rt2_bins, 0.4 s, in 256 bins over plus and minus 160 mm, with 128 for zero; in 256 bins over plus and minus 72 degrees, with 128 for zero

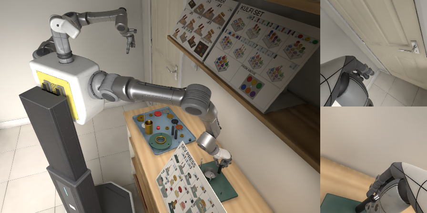R 318 -749 88, 1 -3 -100, 51 -86 3, 9, tips 16 37 134, 26 63 136, 7 61 135, -12 46 60. L 661 82 488, 0 0 -100, -94 -35 0, 104, tips 9 10 133, 25 -112 135, 6 -113 135, -11 -113 131. Base. Camera -555 -843 1083, 70 39 -59, 49 -87 1

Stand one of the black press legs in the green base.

0 128 128 128 128 128 128 227 129 118 131 129 135 130 128 133 130 128 128 128 128 128 128 128 128 128 0 128 128 128 128 128 128 128 128 128 128 128 128 128 128 128
